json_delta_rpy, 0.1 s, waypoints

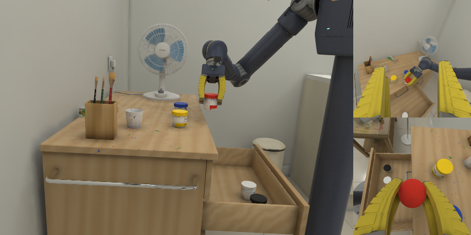R 532 -190 868, 33 52 -79, 85 -53 1, 47. L 463 5 1248, 40 -88 -25, -84 -46 29, 110. Camera 1117 727 1060, -42 -87 -24, -90 42 5

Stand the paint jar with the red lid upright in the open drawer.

{"right": {"position": {"x": -50.4, "y": 17.8, "z": -13.2}, "rotation": {"roll": 0.4, "pitch": 0.3, "yaw": 0.8}, "grip": 0.34}, "left": {"position": {"x": 0.0, "y": -0.1, "z": 0.0}}}
